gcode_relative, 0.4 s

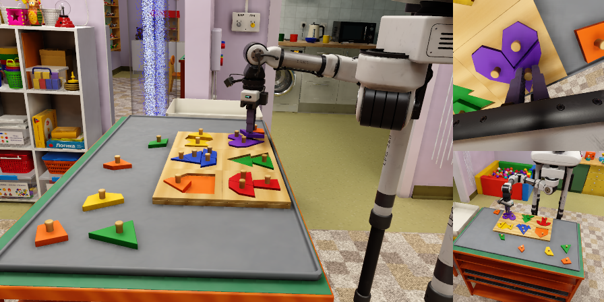R 491 -345 63, 0 0 -100, -31 -95 0, 13. Base. Camera 590 780 388, -2 -94 -34, -100 1 4

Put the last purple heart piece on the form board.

G91 G1 X-0.3 Y0.0 Z-3.7 A0.0 B0.0 C0.0 S0.0
